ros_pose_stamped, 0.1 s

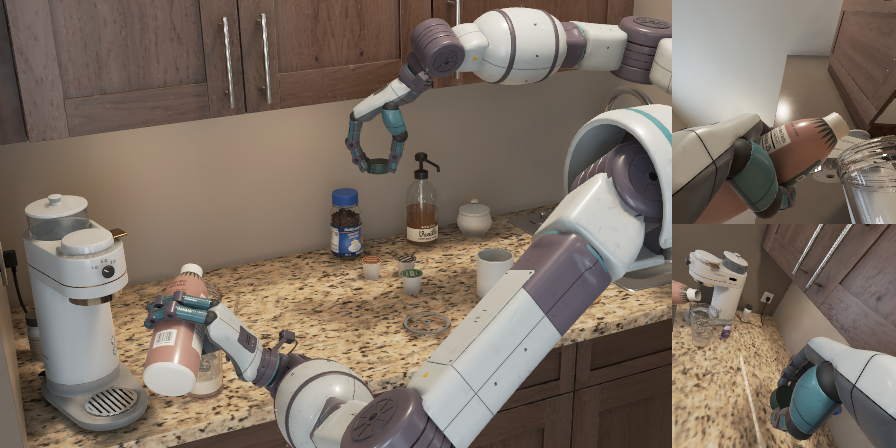R 597 331 358, 1 -1 -100, 70 71 0, 34, tips 23 29 153, 31 83 154, 7 84 155. L 400 813 205, 49 87 0, 34 -19 -92, 40, tips 21 -30 151, 29 -95 152, 5 -85 152. Camera -915 1001 867, 87 -33 -36, -37 -93 -4
right_pose: {position: {x: 0.5974, y: 0.3313, z: 0.3579}, orientation: {x: 0.381, y: 0.925, z: -0.001, w: 0.006}}
right_gripper: {position: 0.0338}
right_thumb: {thumb_x: 0.0226, thumb_y: 0.0289, thumb_z: 0.1529}
right_index: {index_x: 0.0310, index_y: 0.0826, index_z: 0.1543}
right_middle: {middle_x: 0.0071, middle_y: 0.0836, middle_z: 0.1551}
left_pose: {position: {x: 0.3998, y: 0.8127, z: 0.2048}, orientation: {x: -0.706, y: 0.041, z: -0.312, w: 0.635}}
left_gripper: {position: 0.0396}
left_thumb: {thumb_x: 0.0209, thumb_y: -0.0301, thumb_z: 0.1508}
left_index: {index_x: 0.0291, index_y: -0.0947, index_z: 0.1522}
left_middle: {middle_x: 0.0054, middle_y: -0.0855, middle_z: 0.1522}

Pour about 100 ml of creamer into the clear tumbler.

right_pose: {position: {x: 0.5970, y: 0.3308, z: 0.3583}, orientation: {x: 0.381, y: 0.925, z: -0.001, w: 0.006}}
right_gripper: {position: 0.0191}
right_thumb: {thumb_x: 0.0285, thumb_y: 0.0725, thumb_z: 0.1360}
right_index: {index_x: 0.0293, index_y: 0.0542, index_z: 0.1433}
right_middle: {middle_x: 0.0075, middle_y: 0.0691, middle_z: 0.1501}
left_pose: {position: {x: 0.3998, y: 0.8120, z: 0.2060}, orientation: {x: -0.708, y: 0.044, z: -0.308, w: 0.634}}
left_gripper: {position: 0.0246}
left_thumb: {thumb_x: 0.0256, thumb_y: -0.0688, thumb_z: 0.1389}
left_index: {index_x: 0.0290, index_y: -0.0683, index_z: 0.1480}
left_middle: {middle_x: 0.0058, middle_y: -0.0781, middle_z: 0.1500}
